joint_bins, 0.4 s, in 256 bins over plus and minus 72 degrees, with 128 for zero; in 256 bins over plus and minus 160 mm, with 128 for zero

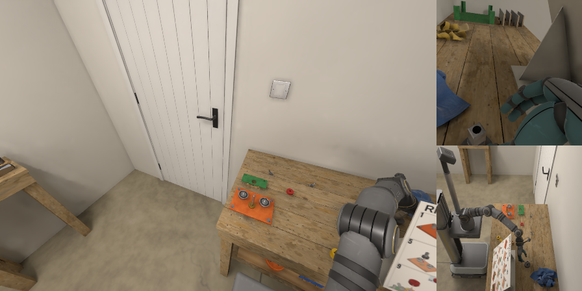R joints 8 55 -34 60 -20 44 121, 584 -378 91, 50 -29 -82, -50 -86 0, 38, tips 13 14 104, 20 65 105, 5 65 105. Torso joints 477. Base. Camera 20 192 644, 74 31 -60, 39 -92 0

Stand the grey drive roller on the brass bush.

138 148 132 100 132 135 127 109 128 130 128 128 125 128 127 126 128 128 128 128 128
